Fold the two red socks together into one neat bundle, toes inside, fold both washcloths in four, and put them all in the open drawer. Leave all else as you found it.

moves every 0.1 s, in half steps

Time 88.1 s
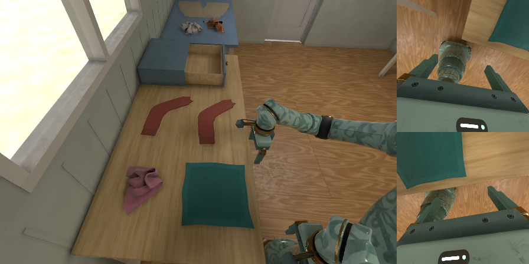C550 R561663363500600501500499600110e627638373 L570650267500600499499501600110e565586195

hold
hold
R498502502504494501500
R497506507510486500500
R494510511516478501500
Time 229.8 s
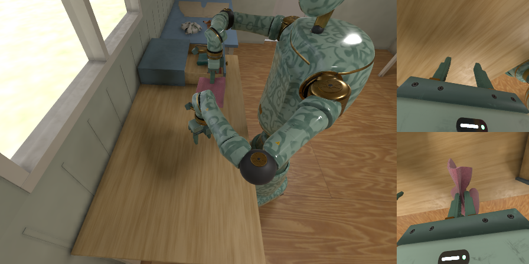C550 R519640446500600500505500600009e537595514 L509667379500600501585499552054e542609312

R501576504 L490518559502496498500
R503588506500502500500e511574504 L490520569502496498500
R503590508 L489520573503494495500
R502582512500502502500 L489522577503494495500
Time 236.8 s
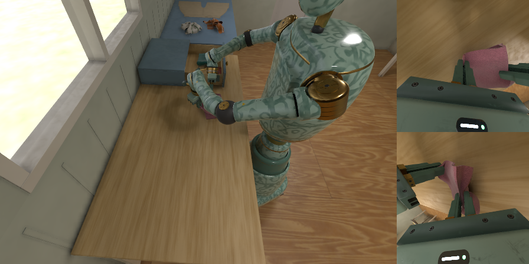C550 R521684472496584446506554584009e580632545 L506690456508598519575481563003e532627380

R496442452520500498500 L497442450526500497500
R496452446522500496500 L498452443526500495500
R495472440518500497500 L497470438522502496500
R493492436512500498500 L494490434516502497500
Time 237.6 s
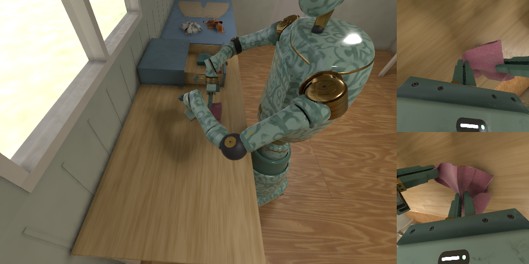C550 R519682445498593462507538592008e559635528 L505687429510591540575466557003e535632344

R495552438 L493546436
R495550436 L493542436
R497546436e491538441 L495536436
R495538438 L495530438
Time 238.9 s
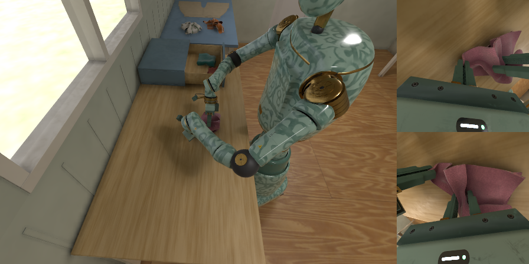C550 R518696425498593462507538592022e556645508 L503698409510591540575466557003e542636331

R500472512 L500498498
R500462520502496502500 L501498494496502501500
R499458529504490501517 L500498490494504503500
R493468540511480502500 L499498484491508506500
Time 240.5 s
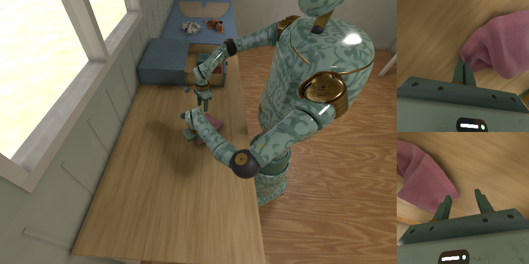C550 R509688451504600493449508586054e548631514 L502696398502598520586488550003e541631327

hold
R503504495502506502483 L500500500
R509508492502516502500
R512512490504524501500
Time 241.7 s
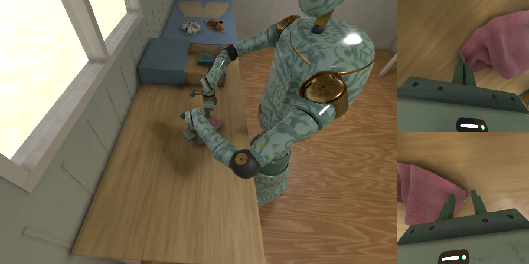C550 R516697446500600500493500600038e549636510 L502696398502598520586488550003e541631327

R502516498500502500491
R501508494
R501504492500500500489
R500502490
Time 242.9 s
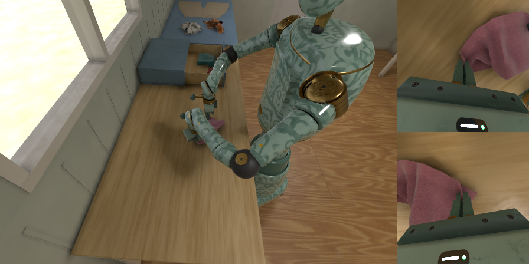C550 R516699442500600501494499600003e548637506 L502696398502598520586488550003e541631327

hold
R500500500500498500500 L500498500
R498490500498492500500 L498488500500502502500
R494476503496484501500 L496474501500506502500
R489454506494472501500 L494454499500510502500
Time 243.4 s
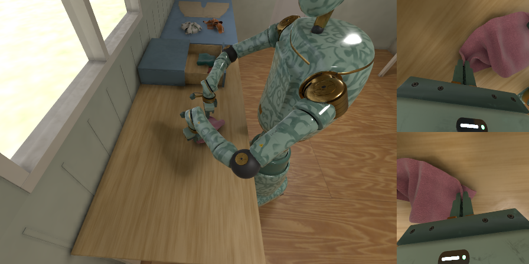C550 R516697442499600499488501599003e548636507 L502693398502598521587488548003e541630327

R485436509492462503500 L492438499503514504500
R481426509492456503500 L490428500503518504500
R481422509492454503500 L488424500503518504500
R481420509492454503500 L488422500503518504500
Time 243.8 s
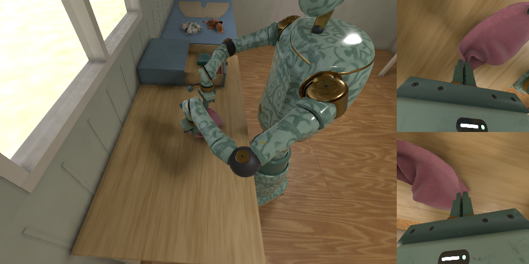C550 R512681444498600493458505591003e545629512 L500679398501597522592490537003e538623325

R482420511492454503500 L490424500501518504500
R480422512492454503500e492468514 L488424500501518504500
R474422515493456505500e494470511 L484424499502516502500
R470422515493460507500e492466512 L481424497502514502500
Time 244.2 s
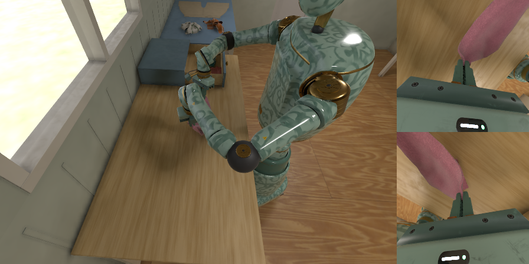C550 R508664446499599487430509571003e543621515 L497662398502597523597492525003e535614324

R467422518493462507500e490464510 L480424500503514504500
R465422520493462507500e491464508 L480424500503514504500
R465422520493462507500e491464504 L480424500501514504500
R467422520495462509500e490464500 L480424500501514504500
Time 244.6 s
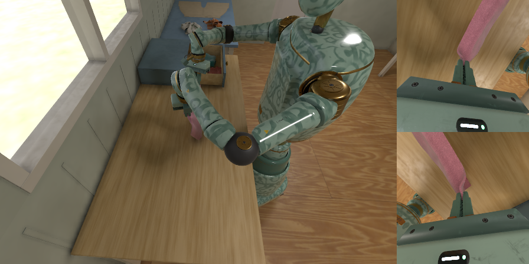C550 R501649450498598481414508551003e541613517 L493648397502597525599494516003e533606325

R467424520495464509500 L479426498503514504500
R467426518493466507500 L479426498503514504500
R471432517495468507500 L481432497501514504500
R478448514497474507500 L486448499500510502500
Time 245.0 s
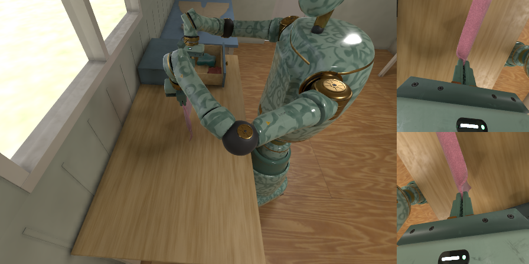C550 R493631454498597476403504523003e539605516 L488630397502597526600497504003e530597328

R485466509497484505500 L492468499500506502500
R492484503498492502500 L496486499
hold
hold
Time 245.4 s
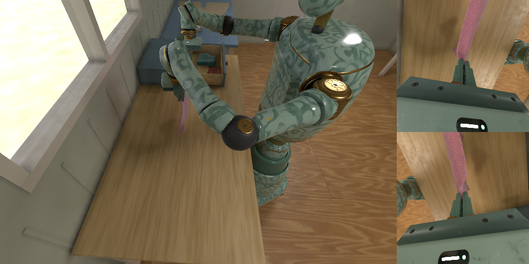C550 R491626455498597474401502515003e539603516 L487626397502597526600498501003e530594329

hold
hold
L502498500
hold
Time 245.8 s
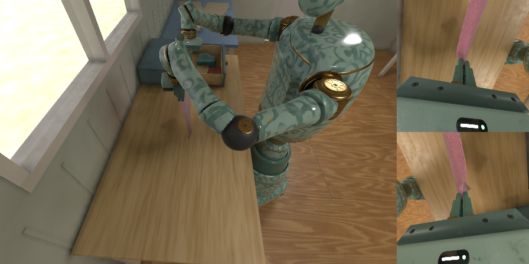C550 R491626455498597474401502516003e539603516 L487626397502597526600498501003e530594329

hold
L500502500
R504510501 L504512499
R510524500 L510524498
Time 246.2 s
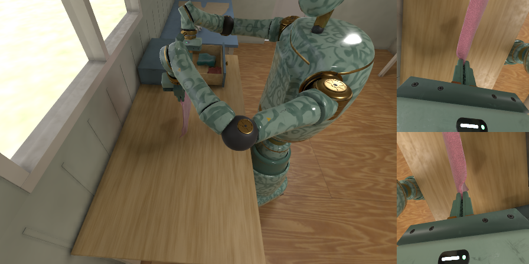C550 R491626455498597474401502516003e539604516 L487626397502597526600498501003e530595328

R524538498 L524538496
R540546497 L538548495
R556544496e523540524 L556546494
R570538494e525536528 L568540494500502498500
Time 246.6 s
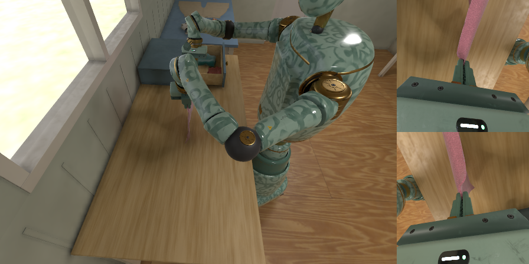C550 R499636455498597474401502516003e542611520 L495636396501597526600499501003e533601323

R576536495e528530530 L576536493
R578536494e527526528 L577536490
R576536495e529526527 L577536490
R574538493e528526521 L576538493
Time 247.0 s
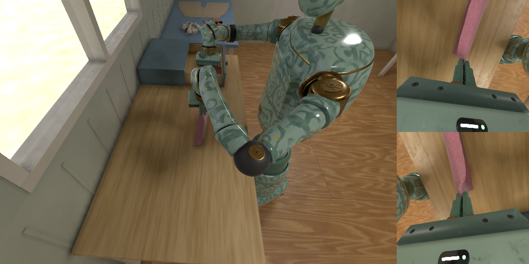C550 R515644453497597474401502516003e548618527 L511644395502597526600498501003e539605315

R572544493e527530517 L572544493
R568550494e529536515 L568550492
R564552495e531540513 L564554493
R564554495 L564556493
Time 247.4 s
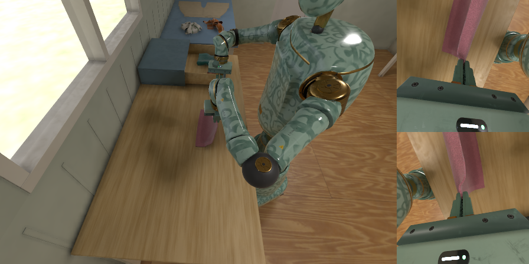C550 R530655452498597475401502516003e555625530 L526655394502597526600498501003e545611310

R564556495 L564556495
R560556495500500500500 L560556493
R554556495 L554558495
R548554496 L548556494
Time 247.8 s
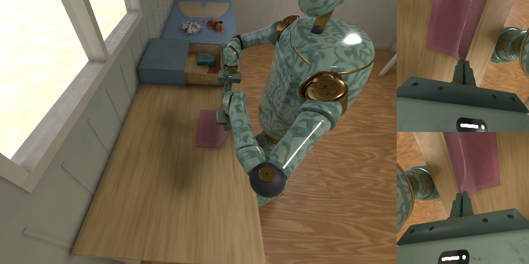C550 R543668451498597474401502516003e563634532 L538667393502597526600498501003e551618307

R534544498 L534544496
R520530498e526526497 L520530498
R510514500 L510516498
hold
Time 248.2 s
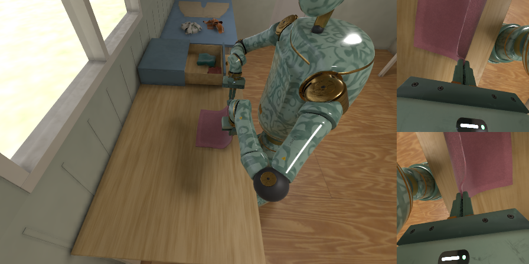C550 R548675451498597475401502516003e568640532 L544674393502597526600497501003e554623306

R500500500
hold
hold
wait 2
R492502501499504496500 L492502499500496498500
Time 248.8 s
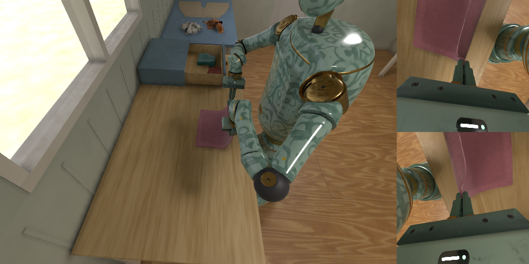C550 R548675451498597475401502516003e568640532 L544674393502597526600497501003e554622306

R482506503499510492500 L482504501499492494500
R470508505498514488500 L470506503500486488500
R463510507497520484500 L462508505499480484500
R461508507497524480500 L460508505498476480500
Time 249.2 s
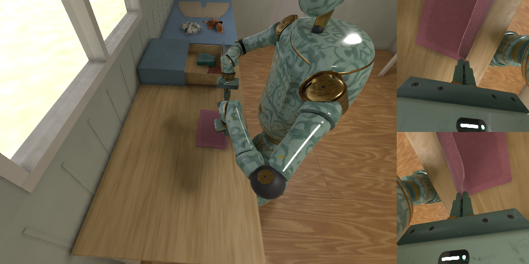C550 R541677452505596473405513528003e567639531 L537676393509596526598487513003e552622308

R461506507498526480500 L461506507498474480500
R461508509498526478500 L461508507497474480500
R461510509498524478500 L461512507496474478500
R461516509500524478500 L461516507496474478500
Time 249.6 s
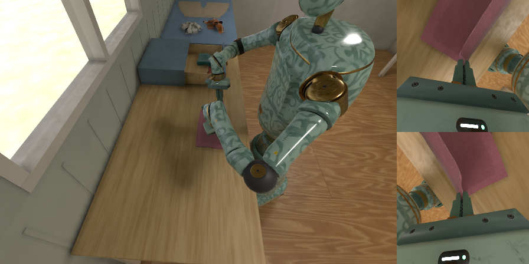C550 R534678453514594470414526543003e564637530 L529678395518595527592474530003e548623312

R461520507500526480500 L459520507497474480500
R461526507500526480500 L460526505495476481500
R461530509502524479500 L461530507494476479500
R459538509502522479500 L459538507495476481500
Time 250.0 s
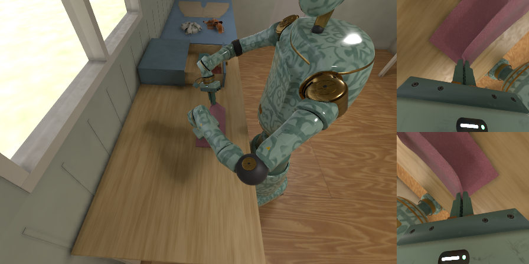C550 R524685455524591467431540560003e560637526 L519684396529591529578460549003e543624319

R459544507503520481500e486516468 L459544507493480483500
R463550507501516486500 L465550506494484487500
R467550506503512491500 L468550506497488492500
R476538504 L476540504
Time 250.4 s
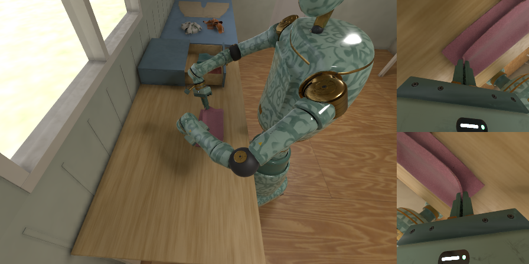C550 R516695456530589465442546567003e558641519 L512695398535589529568455558003e540629327

R488526502502502500525 L487526504500498500525
R499508494500502500500 L501508508
R508496488 L512494510
R510492490 L509492506
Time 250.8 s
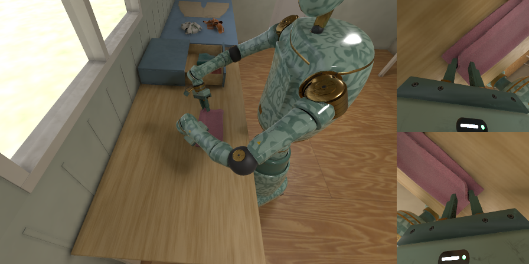C550 R516697455530589465442546568028e557642517 L512696399534589529568455558028e539630329

R505496495
hold
hold
hold
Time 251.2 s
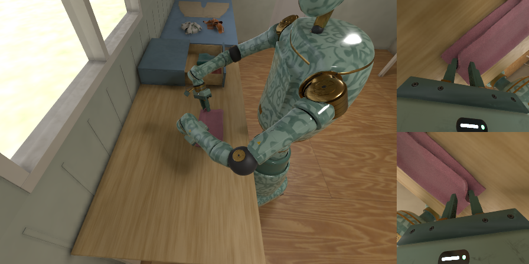C550 R516696455530589465442546568028e557642517 L512696399534589529568455558028e539630329

R497500505503500504500 L495500495497500505500
R492502510507500505500 L488500490492500510500
R485502519512500510500 L476498482486500515500
R480502524517500513500 L470490477485500519500
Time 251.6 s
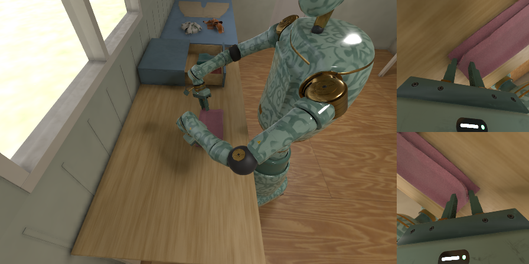C550 R514697458524593471440538570028e557641518 L508696396527594523571465561028e539629329

R480494526517500513500 L472468479487502519500
R480482524517500513500 L479450485490506514518
R485462519512500510500 L489444506495520509500
R494446513505504505518 L497454531501538506500
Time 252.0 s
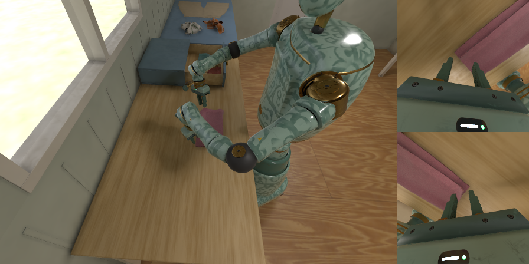C550 R510692462517596480438526574028e555637520 L505687394520597516578475558046e536623328

R509450505503514504500 L505474554503558508500
R524464498503524508500 L512492569504572511500
R541484491504538511500 L515502574504576511500
R552498485504548513500 L516504576504578511500
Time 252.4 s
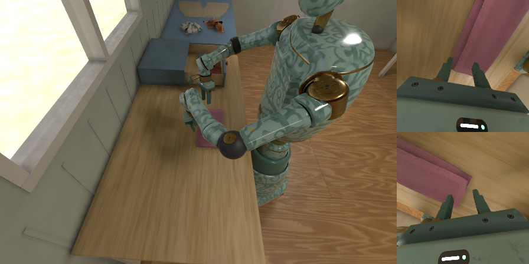C550 R515685461507598480450521584046e558634527 L506684408519598509597480513046e531623340

R558506482505552515500e536518522 L516506576504578511500
R558508484507554515500e535520514 L514506577506578511500
R558506484507554515500e528520507 L514504577506578509500
R554506486504550513500 L514504577503578506500
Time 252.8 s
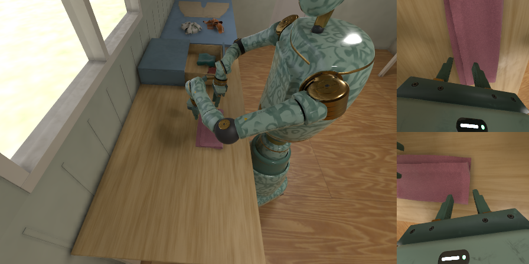C550 R529686458486598487489512599046e565638530 L509685427514599501585489449046e529626356

R545506488502540512500 L515506574501580504500
R531504492501530508500 L516504576500580502500
R517502495503518504500 L516504576500578502500
R508500499 L513504575500578502500
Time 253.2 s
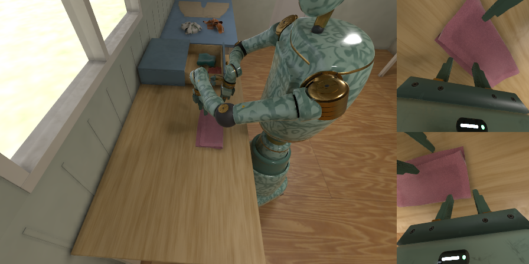C550 R535687456478597492507510599046e567641530 L512686443511599493542489410046e531627376

L513504571500576502500
L512504567500570502500
L507502552500554502500
L504500534500534502500
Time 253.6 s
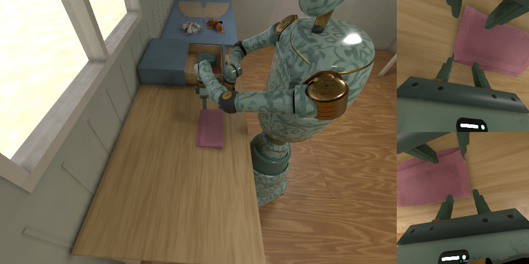C550 R535687457479597492507510599046e567641529 L514687456507599488497489401046e536626394

L501500516502516502500
hold
L500500500500500500500
L500500500500500500500
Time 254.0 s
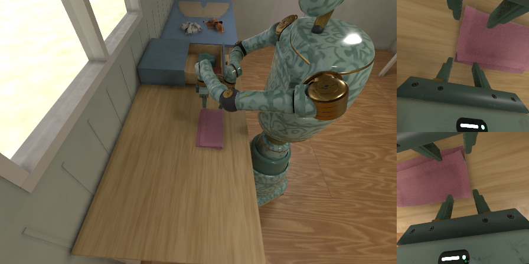C550 R535687456479597492507510599046e567641529 L514687457506599489493489401046e537626396

hold
R500502500500500500497 L500502498500500500497
R500512500 L502512498
R502526500 L502526500
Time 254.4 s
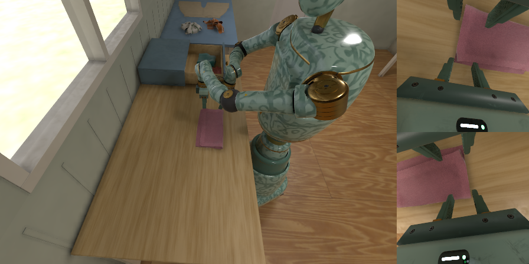C550 R535689456479597492507510599043e568642529 L514689457506599489492489401043e537626396

R504540499 L504542499
R504548499498500500500 L502550498
R502542500 L502544498
R500532500 L502534500
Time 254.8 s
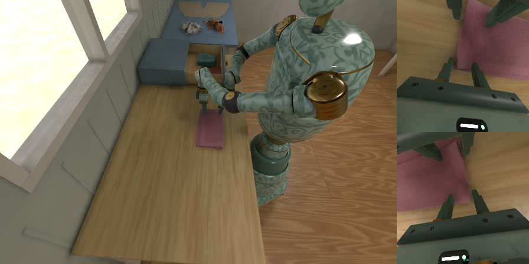C550 R535698457479597491507511599043e572645529 L515698457506599489492489401043e541630398

R500520498 L502522500
R500512498 L500512498
R500508500 L500508498
R500508500 L500508498
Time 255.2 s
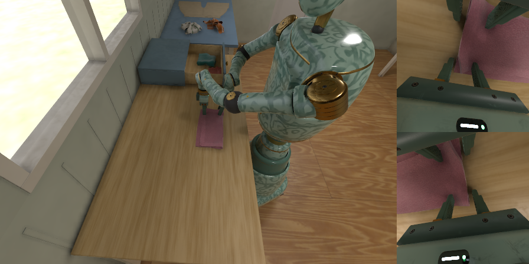C550 R535701456479597491507511599043e573646528 L515701457506599489492489401042e542631399

R500508500
hold
hold
R500506498500502500492 L500506498500500500492
R499506494 L499506494
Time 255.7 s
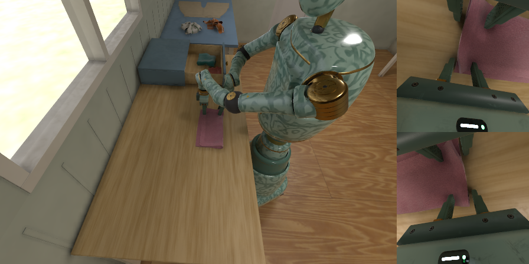C550 R535701456478597491507511599041e573647528 L515701457506599489492489401039e542631399

R499504492500500500491 L499504492502500500490
R498504488 L498504490
R498504490500500500490 L498506490500500500490
R500504490 L498504488500500500490
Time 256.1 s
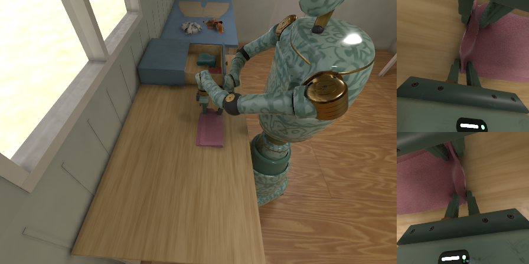C550 R534701454478597491508511599018e572647527 L515701455505599489492489401016e541632397

R500504490502500498491 L500504488500500498493
R502504487 L500504486
R502504489500500498494 L498504488500498500495
R501504492500500500494 L498504488500498500495
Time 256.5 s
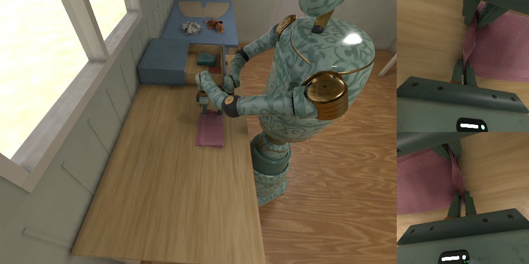C550 R534701453478597491508511599011e571648525 L515700453506599489492489401006e540632394

R501504492500498500495 L498504488
R501504494500498498495
R501504496500500498500 L497504496500500500500
R502504498
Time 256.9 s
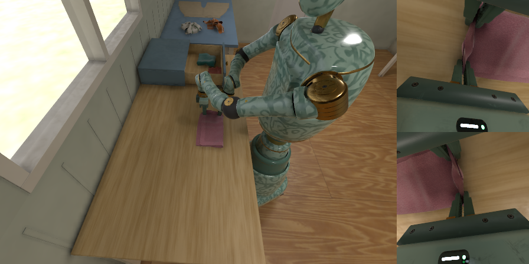C550 R534701452478597491508511599006e571648524 L515700452506599489493490401006e539633393

hold
R502502498 L497500496
R501492496504498499500 L499490494502500500500
R501476492506498499500 L498476490506500499500
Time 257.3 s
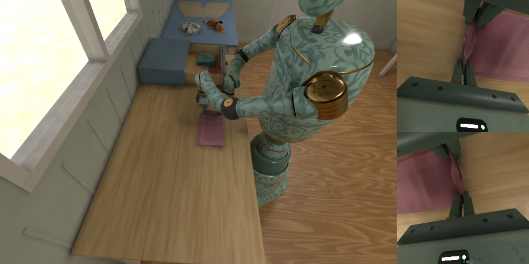C550 R534699451478597493507509599006e570648524 L514699452506599490492491401006e539633391

R499454484509500496500 L497454482510500498500
R498438478513500496490 L495438474512500498500
R496432466515498495500 L496432464513500496500
R496434454515498495500 L496432454515500493500
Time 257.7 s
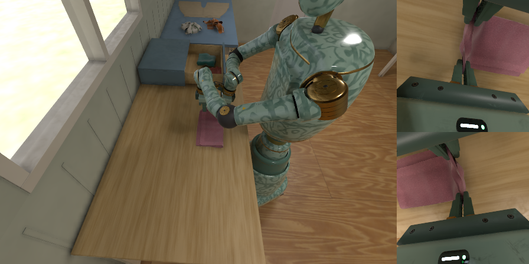C550 R534686445481598501507500600005e559645516 L514686446508600500492501400006e533631378

R494440444517500495500 L494438442515500493500
R495448438517500495500 L492448434515500493500
R494460432515500493500 L491460428515500493500
R495472426515500493500e439432405 L491470424515500493500
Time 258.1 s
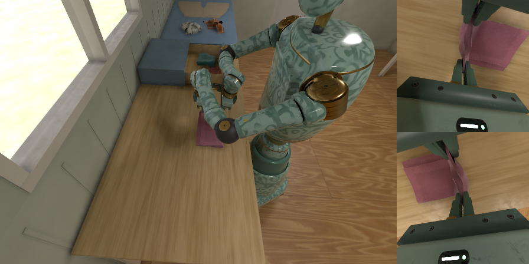C550 R533676431484598513507488599005e543633498 L512676431511599511493512401006e530629359

R495486424515500493500 L492486420515502493500
R494498422515500493500 L491498416515502493500
R495514424515502493500e490472398 L492514420515500493500
R495526428515502493500e505486400 L491528424515500493500
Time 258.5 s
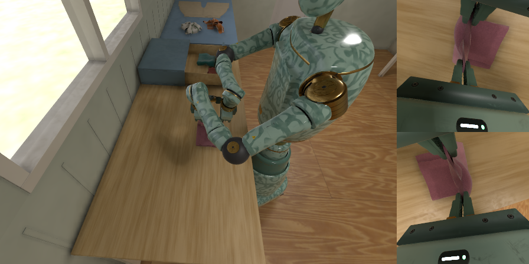C550 R531677415489596526508475597005e537622475 L511677414516596523493524403006e535631340

R495542436513500494500e520510409 L492542432515502495500
R496554444511500496500e532528417 L494554442513502496500
R500564455509500496500 L494562454511500496500
R500566467508500497500 L496564466510500498500
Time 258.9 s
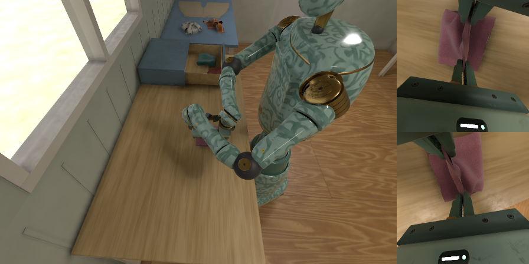C550 R530688403492593535507466594005e543626456 L510689403520593532493534406006e545638330

R501554482e536540465 L497552480
R502538489502500500500e527532481 L498536490502500502500
R502522498e515518491 L499516496
L500504498
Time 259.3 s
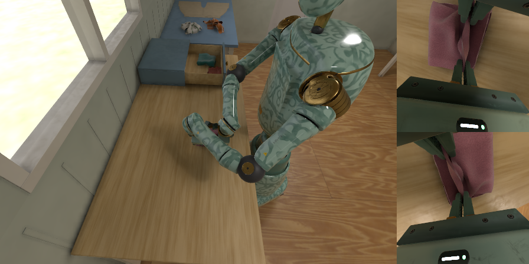C550 R530695401492593537507464593005e549632451 L510696401519592534493536407006e548642329

hold
hold
R504498513500500498523 L500498510500500500522
R505494519 L501494518
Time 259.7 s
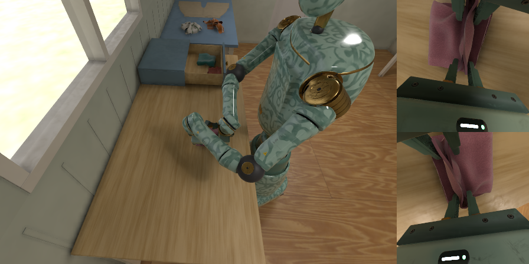C550 R530695402492593536507464593019e548632452 L510695401519592534493536407023e548642329

R502496510496500501500 L502494510496500499500
R499500492492500499500 L501496492492500499500
R497502474486500500500 L497498472486500500500
R498500464482500501500 L497496462482500501500
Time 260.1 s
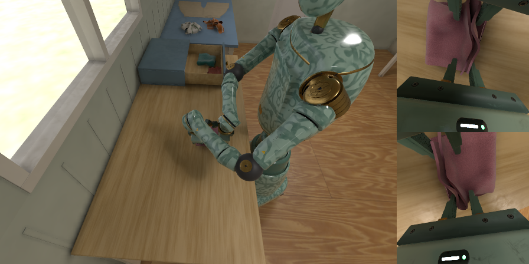C550 R530694400492595529507471596028e548633454 L509695399520595526493528404028e547640330

R498486466480500502500 L498480466482500501500
R499470472482500501500 L497460470484500501512
R496454489488500500500 L487442474488498502500
R493446505490500500530 L475430474491494504500
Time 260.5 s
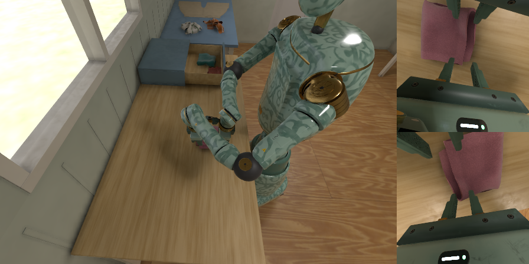C550 R530687395492598518507483598028e546631456 L507685392518597516494518402040e543634326

R488456533487500498500 L453434464491492508500
R483474554483500495500 L435446453490490510500
R476492571477500494500e495528607 L425454446488486510500
R474502580474502492500e510538616 L423458443486486513500
